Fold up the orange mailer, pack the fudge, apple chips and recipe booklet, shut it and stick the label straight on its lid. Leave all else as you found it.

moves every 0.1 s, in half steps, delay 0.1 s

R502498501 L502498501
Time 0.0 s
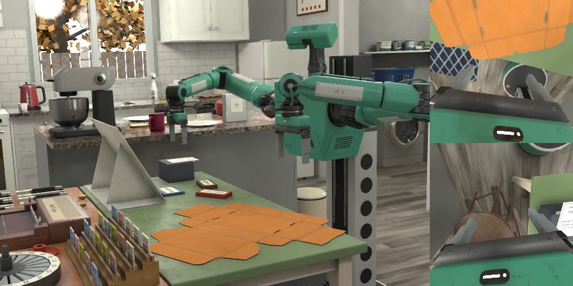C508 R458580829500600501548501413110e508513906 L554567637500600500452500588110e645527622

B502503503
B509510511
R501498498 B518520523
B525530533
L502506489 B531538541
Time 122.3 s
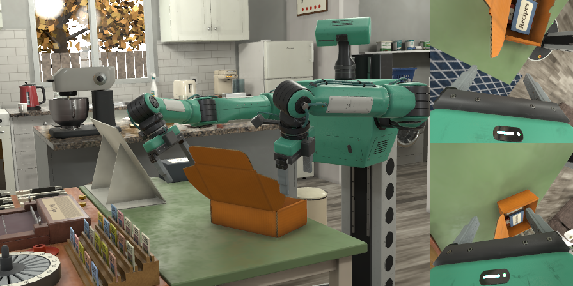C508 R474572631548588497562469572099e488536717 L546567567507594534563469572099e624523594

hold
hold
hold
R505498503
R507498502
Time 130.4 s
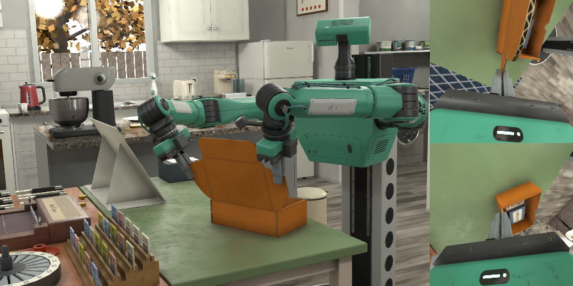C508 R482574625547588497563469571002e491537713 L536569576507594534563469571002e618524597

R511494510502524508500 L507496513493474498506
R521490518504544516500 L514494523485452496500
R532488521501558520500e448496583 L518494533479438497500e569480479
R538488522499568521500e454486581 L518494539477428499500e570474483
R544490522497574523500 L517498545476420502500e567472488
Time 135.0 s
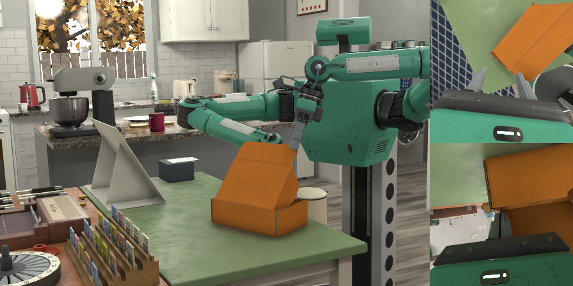C508 R511587638441544432576501435002e477539736 L547553601471595491524516596062e660499595

L429496563503566454500e343490532
L448504556501556463500e370500533
L478514546500530482500
L508524535
L524530529495502505500
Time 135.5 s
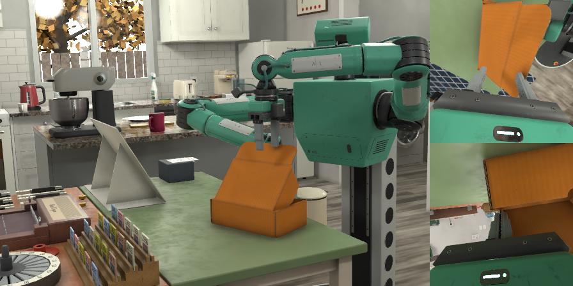C508 R510587638441544432576501435002e478539736 L534554616500600500566500576062e627496602

L523540525492500508500
L517554519488500509500e512510491
L506564507488500511500e506512492
L492562492486500512500
L487552481488498509491
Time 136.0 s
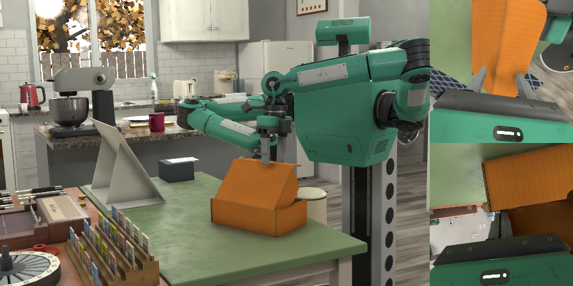C508 R510587638441543432576501435002e478540736 L537566620492599492566512575062e631498600

L487552481493498506500
L488540484493498506486
L496522491484500512500
L499520496478500518490
L497514495478500520500
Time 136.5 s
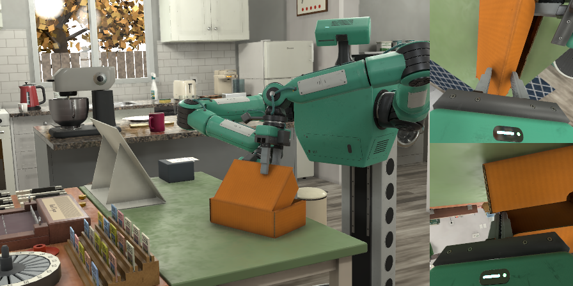C508 R510587638440543432576502435002e478540735 L534573616481596478563529572031e631499599

L497514495485500516500e502496501
L497512497494500508500
hold
hold
R502496501498500500510
hold
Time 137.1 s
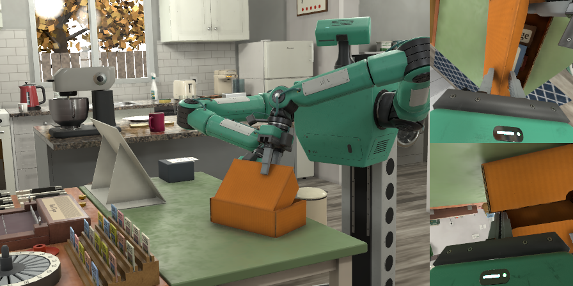C508 R510587638441544432576501435002e478540735 L533574616474592471561539569031e632497600

hold
hold
hold
hold
hold
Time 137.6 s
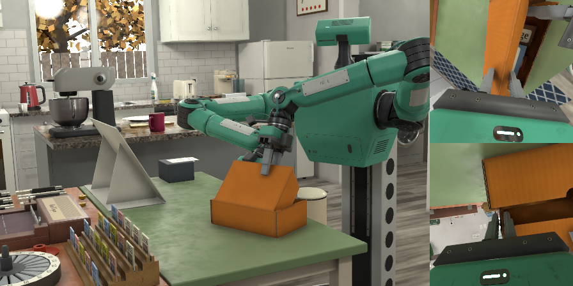C508 R510587638440543432576501434012e478540735 L533574616474592472561538569031e632497600

R509494512
R521484526
R532476538
R537472542e499486502 L502502500
R526478539e496486507
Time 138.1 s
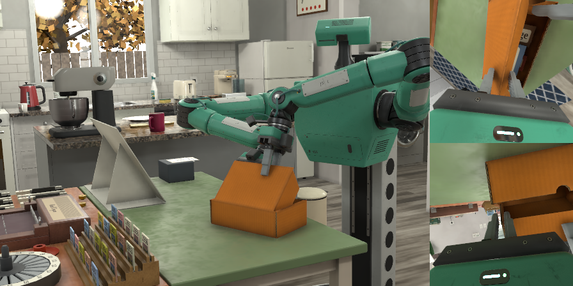C508 R516583644441543432576501435012e477538736 L533574616475592472561538569031e632497600

R506486532500500500488e492492518
R482498519504494499500e485490539
R466506502507486496500
R461516476512476491500
R464524455517466486500
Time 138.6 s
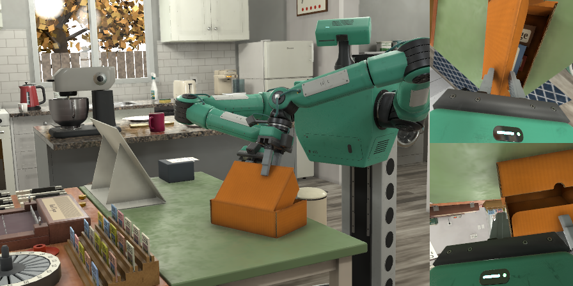C508 R514582649445546430579502439000e474536744 L534574616474592472561538569031e632498600

R478526458514470488500
R492526475507482494500e498500509
R501528487503492497500e501508496
R503524495e504516491
R504516499e501512494 Le496504499
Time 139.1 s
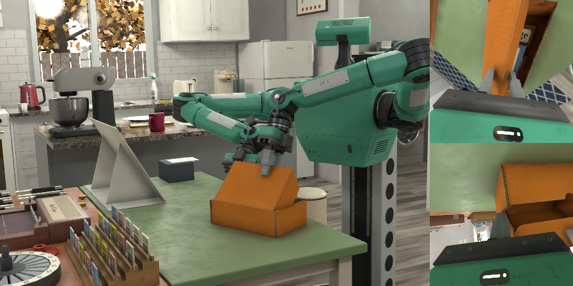C508 R509589640464556426590500456000e472535751 L534574616475592472561538569031e632498600

R502516501
hold
hold
L504516499484498512500
L509532502469498526500
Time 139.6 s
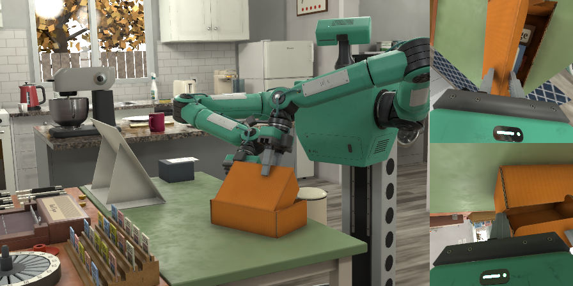C508 R509589640463555425590500456000e472536751 L534574616475592471561538569031e632498600

L512538505464500531500
L512534505469500526500
L507522502483500514500
hold
L501502498
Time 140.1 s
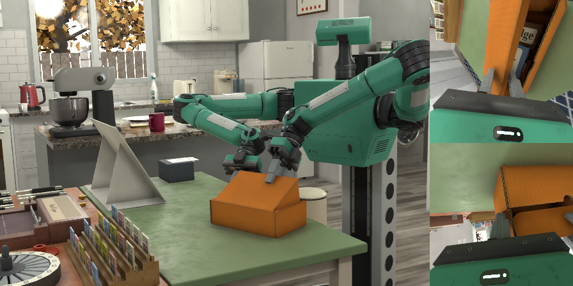C508 R509589640464555425590500456000e472536750 L536582617456574450549567556031e630499599

hold
R500500500500500500500 L500500500500500500500
hold
hold
hold
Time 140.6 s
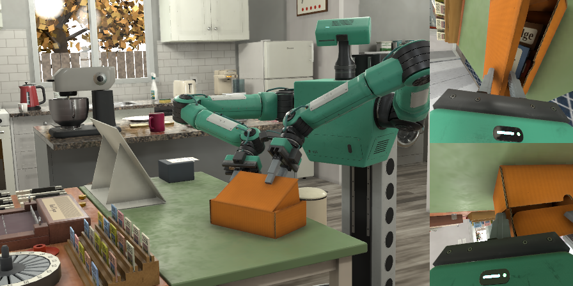C508 R509589640464555424590499457000e472537751 L536582617456575450549567556031e630499599

hold
R502508501504500499500 L504502499499498502500
R500516502506502499500 L506506499497498505500
L506518501486498512500
R500516502 L507526502479498517500
L504518501484500512500
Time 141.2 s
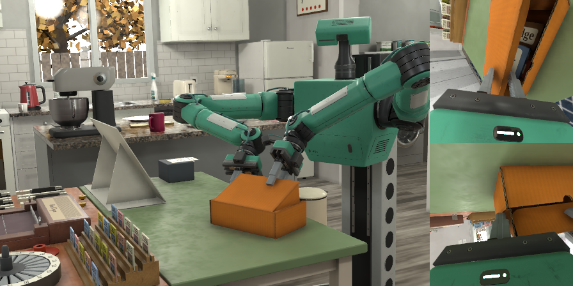C508 R509589640464555425590500456000e473536750 L536584618452568444544574551031e629501599

L502508500497500503521
L504502501515500486500
L507502504531500474500
L508498508538498468500e521478501
L511500510541498465500e511484503
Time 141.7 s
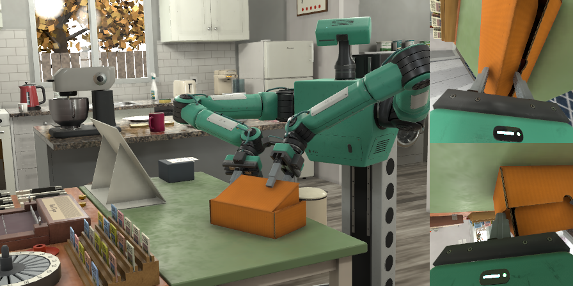C508 R509589640463555425590500456000e473537750 L538586619458577452551564558052e629502599

L509500510542500463500
R499514502 L506500509545500464500
R491502506 L506504507543500465500
R482488511 L506508507541500465500
R474470512e495470524 L506518507531500474500
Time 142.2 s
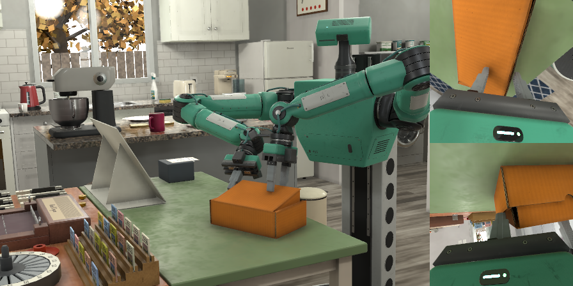C508 R508589640464556426590500456000e472536751 L539586621489599487565517574052e630502598

R473456517502498501538 L506528507519500483500
R472462527505496511500 L505526505508500492500
R466474539509492520500 L505520503
R448474558514486532500e496462567 L502510501
R430466577519482543500e499454589 L502502501
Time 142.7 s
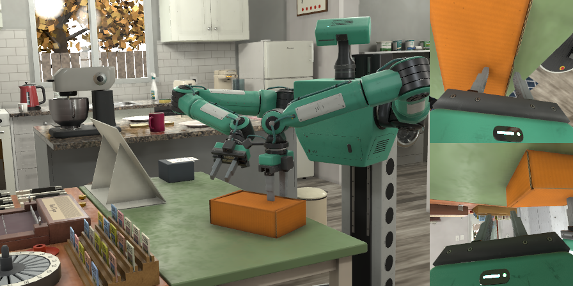C508 R499581648461556427591512461038e471528761 L540591622499600500565501576052e627509597

R422464587520480549500e503458604 L502482500e499490504
R421466591522480550500e508468611 L501456494500500500478e503480505
R420468594523480552500e516480616 L498440467e513482501
R417472592523478552500e520492619 L497440437498500500500e518488500
R417480590523478552500e526522623 L497450418499500502500e516496496
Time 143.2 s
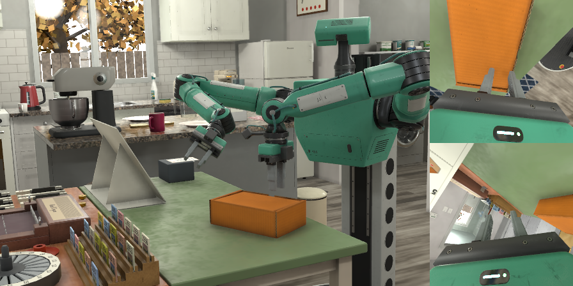C508 R475571674450549429578562488038e474518797 L539581615499600499566501575030e630505597

R417484592523478554500e530544624 L496460415497500503500e514500497
R418488594523480554500e539556620 L498472433
R420490594523480552500e548562612 L498482457
R423496591522480550500 L501490479498500500500
R430498583520480547500
